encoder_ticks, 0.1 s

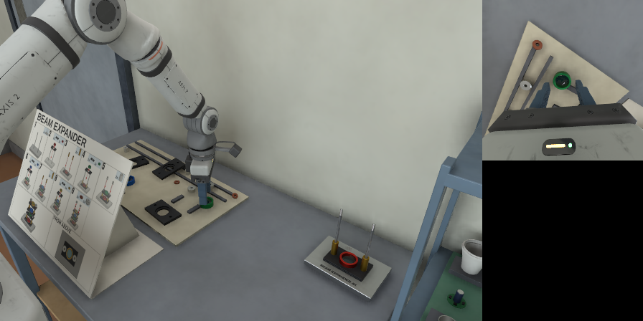R joints -5 52 92 0 37 59, 642 53 46, -1 0 -100, -80 -60 1, 51. Torso joints 558. Base. Camera 93 -557 629, 65 57 -51, 66 -75 0
1989,2637,3097,2047,2463,2715,51,558,0,0,2048

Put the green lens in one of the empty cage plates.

1990,2640,3096,2049,2461,2712,51,558,0,0,2048
